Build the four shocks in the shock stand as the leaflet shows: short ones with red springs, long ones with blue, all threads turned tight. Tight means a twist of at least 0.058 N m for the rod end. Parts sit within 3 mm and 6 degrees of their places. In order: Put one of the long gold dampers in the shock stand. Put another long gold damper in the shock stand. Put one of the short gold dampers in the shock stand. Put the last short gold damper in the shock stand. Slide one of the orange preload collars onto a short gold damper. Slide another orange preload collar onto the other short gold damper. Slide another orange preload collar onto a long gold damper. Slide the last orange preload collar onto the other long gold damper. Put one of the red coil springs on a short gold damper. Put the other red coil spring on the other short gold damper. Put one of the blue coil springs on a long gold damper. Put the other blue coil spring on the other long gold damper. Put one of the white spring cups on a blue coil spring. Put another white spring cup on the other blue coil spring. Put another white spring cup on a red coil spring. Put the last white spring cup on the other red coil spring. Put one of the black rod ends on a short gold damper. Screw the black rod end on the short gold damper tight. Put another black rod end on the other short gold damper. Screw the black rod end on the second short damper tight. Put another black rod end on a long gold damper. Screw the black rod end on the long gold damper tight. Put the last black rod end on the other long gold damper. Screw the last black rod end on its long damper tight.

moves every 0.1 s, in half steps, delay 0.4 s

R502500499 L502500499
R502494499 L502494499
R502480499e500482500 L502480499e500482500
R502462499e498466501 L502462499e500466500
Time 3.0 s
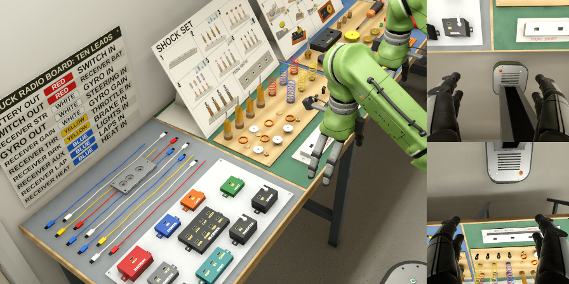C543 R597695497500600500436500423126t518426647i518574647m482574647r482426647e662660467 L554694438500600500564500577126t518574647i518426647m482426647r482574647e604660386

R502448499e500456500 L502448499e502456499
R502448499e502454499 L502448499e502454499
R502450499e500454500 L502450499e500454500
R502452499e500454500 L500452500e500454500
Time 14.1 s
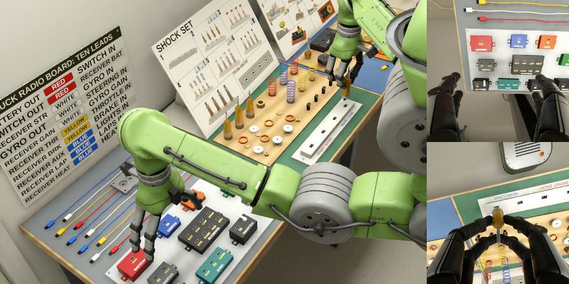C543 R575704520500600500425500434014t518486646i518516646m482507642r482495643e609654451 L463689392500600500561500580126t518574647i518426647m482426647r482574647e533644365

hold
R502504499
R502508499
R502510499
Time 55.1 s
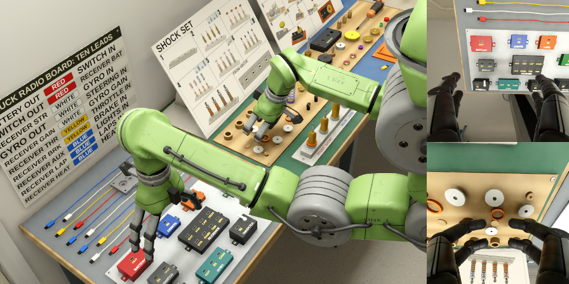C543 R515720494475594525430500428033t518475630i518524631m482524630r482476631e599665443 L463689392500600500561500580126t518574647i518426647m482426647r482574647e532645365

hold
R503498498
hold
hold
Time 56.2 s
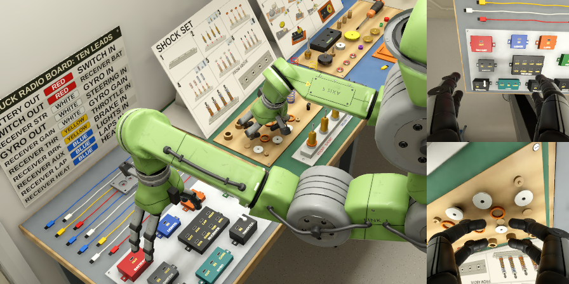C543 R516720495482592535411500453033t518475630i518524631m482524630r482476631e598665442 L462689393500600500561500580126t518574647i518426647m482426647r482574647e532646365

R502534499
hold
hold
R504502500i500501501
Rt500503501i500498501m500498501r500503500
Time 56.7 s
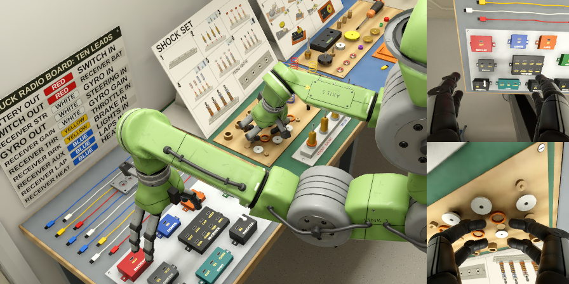C543 R516725495482592535411500453033t518475630i518524630m482524630r482476631e598666442 L462689392500600500561500580126t518574647i518426647m482426647r482574647e532646365

Rt500505501i500496501m500496501r500505500
Rm500495500
Rt500503500i500495500m500495500r500505500
Rt500502500i500495500m500495500r500504500
Rt500498500i500499500m500499500r500501500
Rt500499499i500497499m500498498r500502498
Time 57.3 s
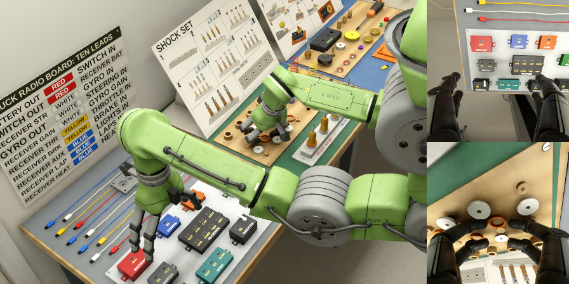C543 R515725495481592535411500453027t518479631i518522630m482522631r482479631e598666442 L462689392500600500561500580126t518574647i518426647m482426647r482574647e532646365

Rt500501499i500496498m500496498r500504498
Rt500502499m500496498r500504498
Rt500504499i500495499m500496499r500504499
R503500501500502500500m500497499r500503499
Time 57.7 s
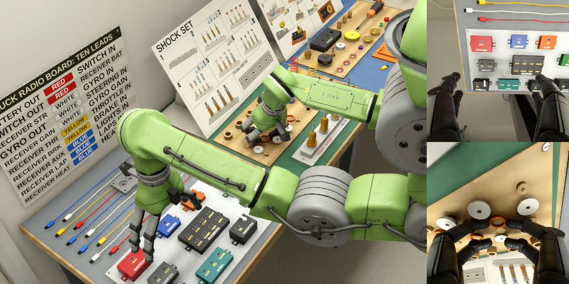C543 R515726495481592535411500453024t518480630i518519630m482518631r482482631e598666442 L462689392500600500561500580126t518574647i518426647m482426647r482574647e532646365

R503494501t500504499i500495499
R502488499500500500500r500502500
R502478499t500503499r500501500
R503464501t500502500i500497499m500501501r500499501
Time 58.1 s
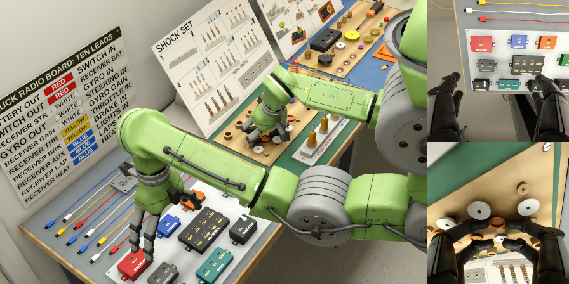C543 R516726495482592535411500454022t518480630i518518630m482514629r482487629e598666442 L462689392500600500561500580126t518574647i518426647m482426647r482574647e532646365

R513440502500504500500
R531422500500512500500
R563422499500526500500t500501499m500501500r500498500
R591434499500538500500i500498499m500502500
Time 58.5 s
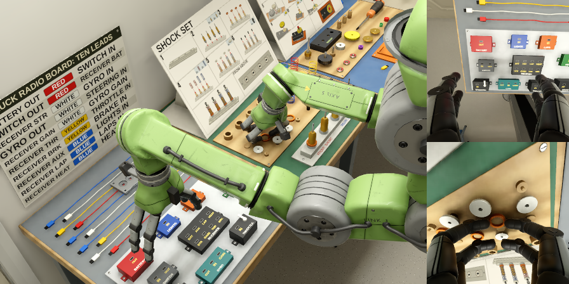C543 R516723495482592535411500454021t518481630i518518630m482512628r482489628e598666442 L462689393500600500561500580126t518574647i518426647m482426647r482574647e532645365

R609446499499546498500m500502501r500498501
R618452501499548498500
R619456500501550497500t500502499m500500501r500500501
R617462499501548497500i500497499m500499499r500501499
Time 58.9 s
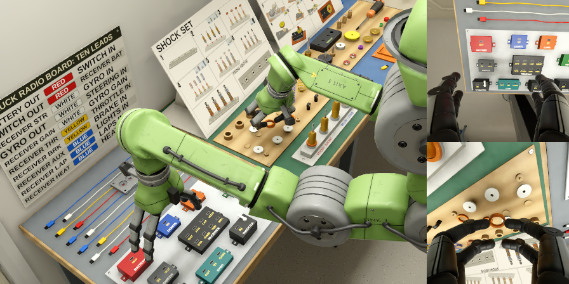C543 R524708495485592537406499465021t518480631i518518630m482513629r482487629e605664440 L462689392500600500561500580126t518574647i518426647m482426647r482574647e532645365

R591486499501540497500t500503499i500496499m500497499r500503499
R563512499499528498500
R532518499
hold
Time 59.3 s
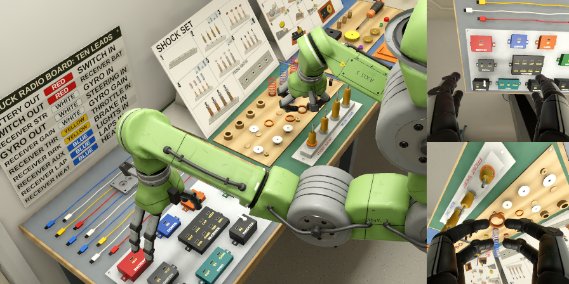C543 R548699495498592539400499497021t518480630i518518630m482515630r482486630e616662435 L462689393500600500561500580126t518574647i518426647m482426647r482574647e532645365

R503500501501502497500m500501501r500499501
R502500499t500502500i500497499
Rm500502501r500498501
R502504499498500501500t500501500
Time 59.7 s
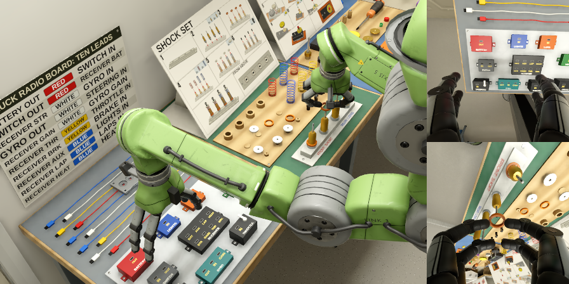C543 R559700495504592538401499513021t518481631i518518631m482512629r482488629e620662433 L462689393500600500561500580126t518574647i518426647m482426647r482574647e532645365

R503526501488500503500
R501550502479500504500
R501554502480500503500i500498499
R501546502489500502500m500501500
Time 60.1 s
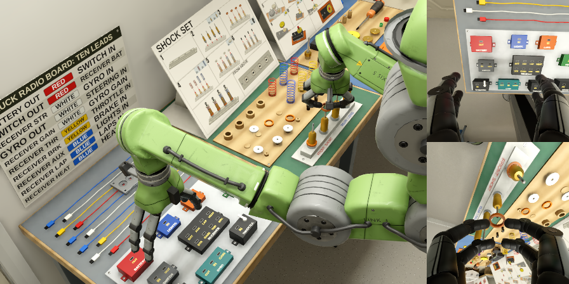C543 R559700495505592539401500513021t518481631i518518631m482513630r482487630e619662433 L462689393500600500561500580126t518574647i518426647m482426647r482574647e532646365

R502540499
R503540498
R502538499
R502534499
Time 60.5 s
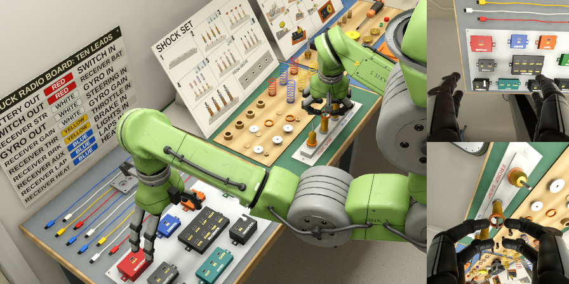C543 R558709495504596528401500514021t518480631i518518631m482514630r482486630e618664434 L462689393500600500561500580126t518574647i518426647m482426647r482574647e532646365

R502520499
hold
R502500499
hold
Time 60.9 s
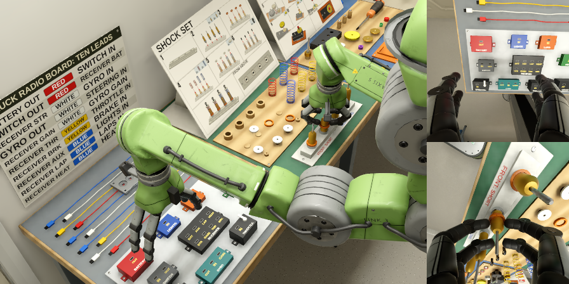C543 R559717495504596527401500514021t518480631i518518631m482515630r482486630e618667433 L462689392500600500561500580126t518574647i518426647m482426647r482574647e532646365

hold
Rt500501500i500499500
Rt500499500i500501500
Rt500498500i500502500m500502500r500498500
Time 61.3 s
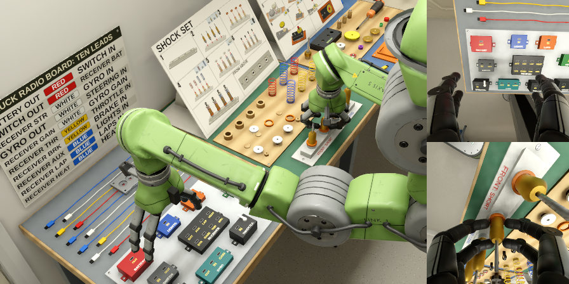C543 R558719495504596527401500514021t518480631i518518631m482515630r482486630e618667433 L462689393500600500561500580126t518574647i518426647m482426647r482574647e532646365

Rt500497500i500503500m500503500r500497500
Rt500496500i500504500m500506500r500493500
R502494499t500496499i500505499m500508500r500491500
R502472499
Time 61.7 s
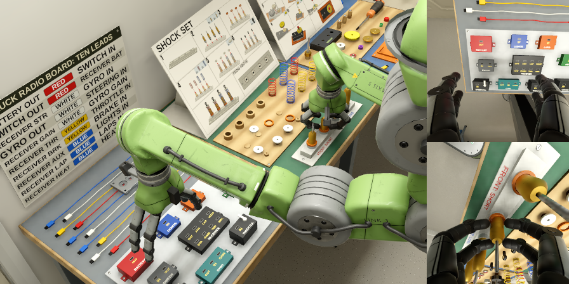C543 R559719495504596527401500514022t518480631i518518631m482515630r482486630e619667433 L462689393500600500561500580126t518574647i518426647m482426647r482574647e532646365

R502444499i500503500r500495501
R500416500500498500500e490472506 Le500502500
R497402502500494500500
R471412513500478500500t500501500
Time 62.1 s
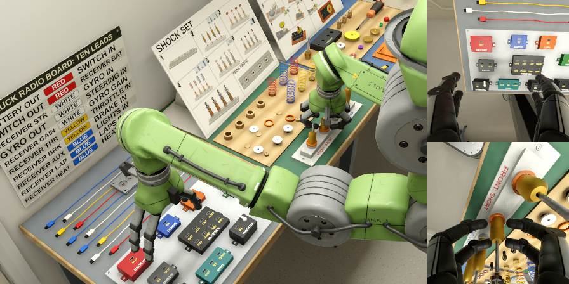C543 R559718495504596527401500514031t518476631i518523631m482521630r482479630e619666433 L462689393500600500561500580126t518574647i518426647m482426647r482574647e532646365

R444444523499458498500
R423494531499442498500 Le500494500
R413540534498434501500
R413566534498432501500
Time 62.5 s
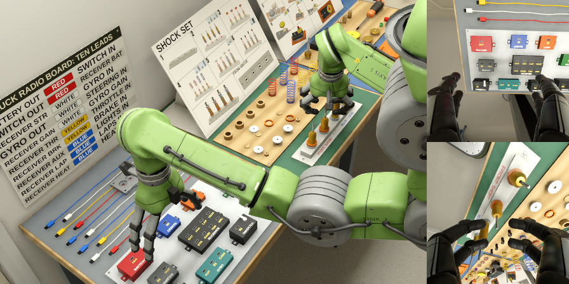C543 R558701495502596527401499510034t518475630i518524631m482524630r482476631e616661435 L462689393500600500561500580126t518574647i518426647m482426647r482574647e532646365

R415568533499432503500
R415568530501432502500
R419566528501434502500
R432556523499446503500
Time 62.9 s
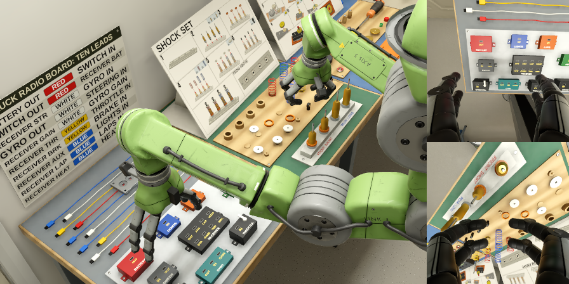C543 R541703501493597525405501470033t518476630i518525631m482524630r482476631e605661443 L462689393500600500561500579126t518574647i518426647m482426647r482574647e532645365

R451540516500460504500
R475522508500478504500
hold
R503500498501498502500
